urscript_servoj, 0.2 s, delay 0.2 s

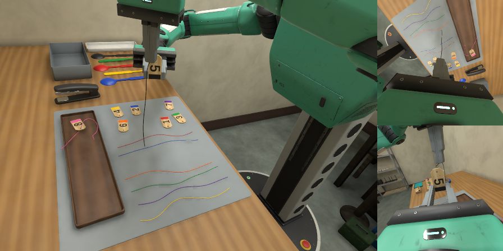R joints 51 61 -58 120 144 -17 109, 553 -114 232, 35 94 0, 94 -35 1, 29. L joints 108 8 -88 78 109 -96 124, 580 -68 296, -3 -4 -100, 79 -62 0, 0. Torso joints 570. Base. Camera 746 374 483, -43 -67 -60, -88 45 13
servoj([0.8884, 1.0603, -1.0180, 2.0936, 2.5076, -0.3054, 1.9045]) # right
rq_move(188) # right
servoj([1.8809, 0.1363, -1.5337, 1.3628, 1.9010, -1.6754, 2.1643]) # left
rq_move(255) # left
set_torso([0.570])
set_base([0.000, 0.000, 0.0000])

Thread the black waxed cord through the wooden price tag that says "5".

servoj([0.8894, 1.0604, -1.0191, 2.0935, 2.5067, -0.3059, 1.9053]) # right
rq_move(255) # right
servoj([1.8807, 0.1370, -1.5338, 1.3638, 1.9009, -1.6751, 2.1642]) # left
